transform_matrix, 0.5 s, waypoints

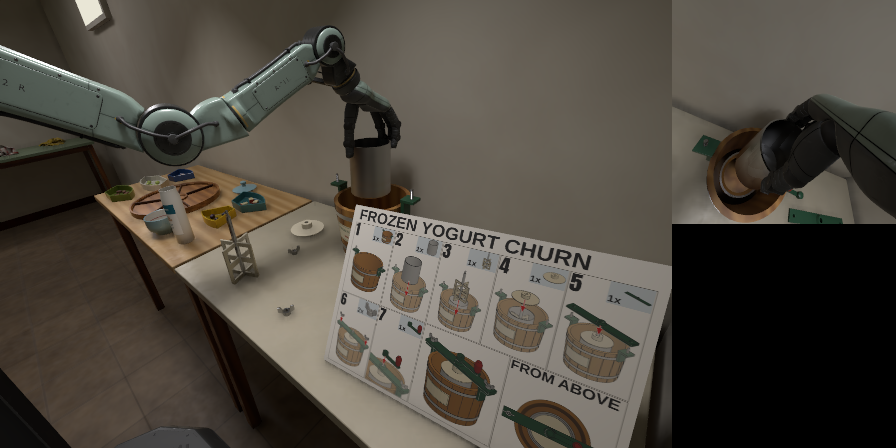R 851 104 299, -2 0 -100, 98 22 -2, 100, tips 21 -1 150, 27 118 150, 5 119 150, -16 116 145. Base. Camera 473 -618 505, 31 83 -46, 91 -39 -10
matrix: -0.221 0.975 -0.021 0.851 0.975 0.221 -0.003 0.104 0.001 -0.021 -1.000 0.299; gripper: 0.100; thumb: 0.021 -0.001 0.150; index: 0.027 0.118 0.150; middle: 0.005 0.119 0.150; ring: -0.016 0.116 0.145
base: 0.000 0.000 0.000

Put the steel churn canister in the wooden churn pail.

matrix: -0.221 0.975 -0.016 0.851 0.975 0.221 -0.013 0.104 -0.009 -0.018 -1.000 0.198; gripper: 0.085; thumb: 0.022 0.042 0.147; index: 0.027 0.088 0.152; middle: 0.005 0.106 0.150; ring: -0.016 0.115 0.145
